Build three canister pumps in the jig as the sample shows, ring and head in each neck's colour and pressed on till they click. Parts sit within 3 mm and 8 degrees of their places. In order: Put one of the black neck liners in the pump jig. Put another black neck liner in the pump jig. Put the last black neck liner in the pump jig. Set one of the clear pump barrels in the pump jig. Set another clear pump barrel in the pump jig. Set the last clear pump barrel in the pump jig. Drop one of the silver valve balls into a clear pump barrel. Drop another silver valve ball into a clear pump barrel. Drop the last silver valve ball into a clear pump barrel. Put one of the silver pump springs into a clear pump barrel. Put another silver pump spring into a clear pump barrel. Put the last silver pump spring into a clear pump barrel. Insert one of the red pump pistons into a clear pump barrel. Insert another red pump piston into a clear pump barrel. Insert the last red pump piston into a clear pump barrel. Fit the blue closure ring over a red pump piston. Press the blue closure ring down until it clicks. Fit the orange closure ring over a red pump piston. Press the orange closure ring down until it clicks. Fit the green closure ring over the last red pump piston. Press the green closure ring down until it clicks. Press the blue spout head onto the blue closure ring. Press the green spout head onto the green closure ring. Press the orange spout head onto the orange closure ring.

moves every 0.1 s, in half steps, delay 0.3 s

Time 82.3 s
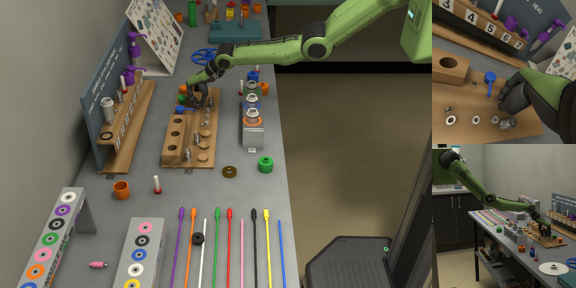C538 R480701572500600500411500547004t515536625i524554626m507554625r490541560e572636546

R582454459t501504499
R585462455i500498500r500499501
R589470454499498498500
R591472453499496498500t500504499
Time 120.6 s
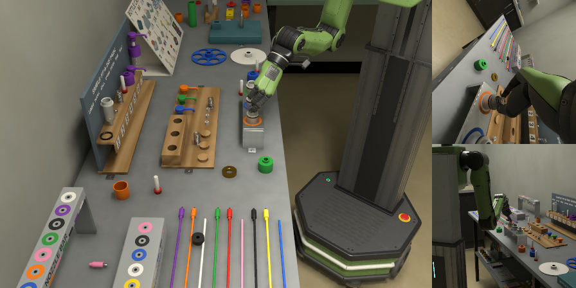C538 R524679528451587511474498403008t515531624i515563626m506545562r490543556e594657602

Rm500499506r500499505
Ri499500500m500498507r500498507
R500498500m500499507r500498506
Rm500500505r500499505
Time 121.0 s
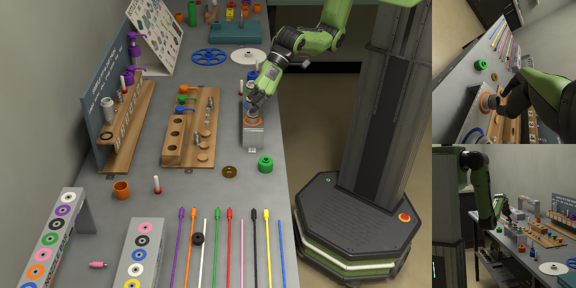C538 R524679528451587511474498403013t515528624i516567626m506544563r490543556e594657602

R500490500500500500500m500501504
R500486500m500500502r500500502
R500488500m500501502
Rr500500501
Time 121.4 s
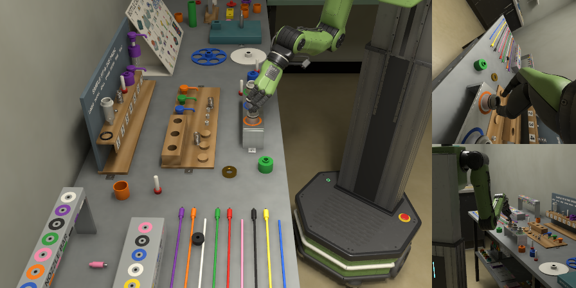C538 R524678528451587511474498403012t515527624i515567626m507542571r490540564e594657602

hold
hold
Rt500498500i500502500m500500501
Rt500490502i500512502m499501512
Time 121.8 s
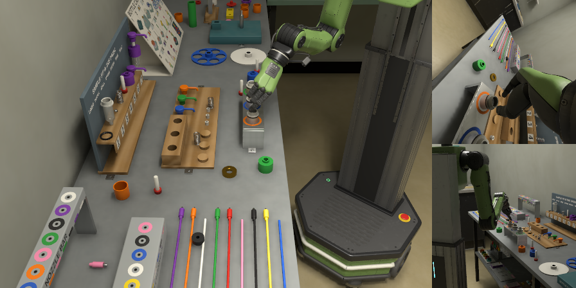C538 R524676528451587512474498404013t515527624i515567626m507544574r490540566e593657602

Rt500477502i502524502m498510532
Rt500467500i506531499m497543547
Rt500470497i505525497m498557538
Ri507516497m502550518
Ri504507498m503527502
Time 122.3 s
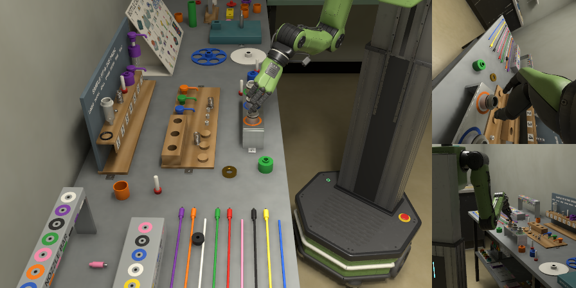C538 R524676528451587512474498404039t515512626i516585628m505547597r490540566e593657602

hold
hold
R483498497498510495500t500508502i500492501m500491500
R464496492497520488500t500512501i500489500m500488500
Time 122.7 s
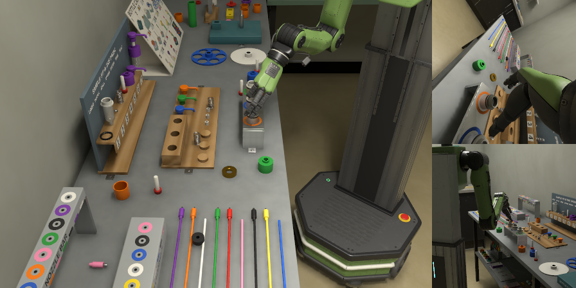C538 R524676528451587512474498404096t515488623i523604625m506604626r490540566e593657602

R448502490495526485500t500515501m500488500
R445512489495530485500t500511500m500488500
R444516492493532484500t500511500i501493499m500488500
R447518493492532486500t500512500i501488500m500488500
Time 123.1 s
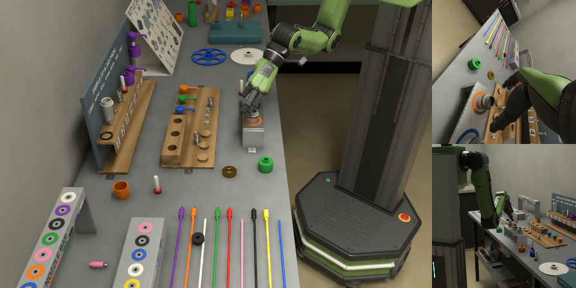C538 R520676528457589514465498406082t515497625i523593627m506596625r490540566e589656600

R447518495492530486500t500511500i500488500m500488500
R447520495492530486500t500510500i500488500m500488500
R448520492490532487500t500509500i500488500m500489500
R449520494488532488500t500509500i500490500m500495500
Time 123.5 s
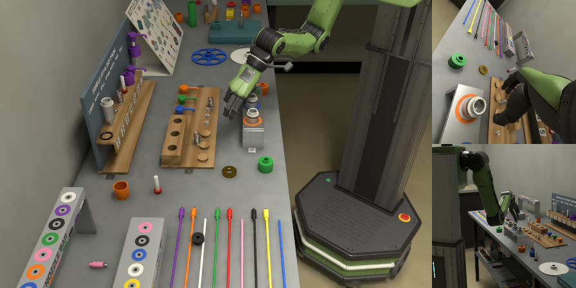C538 R511679526470594517448499415060t515509625i524586625m506583625r490540566e579654595

R447518495489532490500t500503500i500495500m500496500
R448518497489530490500t500504500i500498500
R450520496487530490500i500498500
R450520496487532490500t500507498i499495499m500496498r500500498
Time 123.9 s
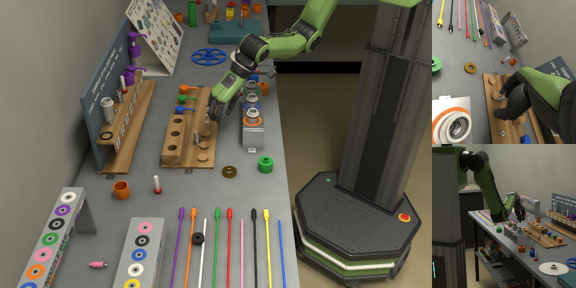C538 R499684525484597516428499431033t515522625i524570625m506570625r490540566e571651590

R450518496485532491500t500501500i500499500m500500499r499500500
R450518496486530493500i500501500m500501500r500500501
R453520497486528493500r500500501
R457518497489524494500
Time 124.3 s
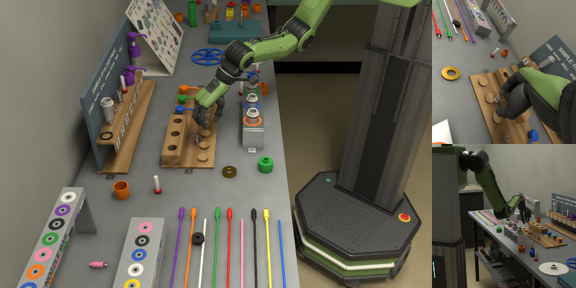C538 R489688523495599510414500449024t515527624i523566625m506567624r490540565e564648586

R473510499492516497500
hold
R499498503
hold
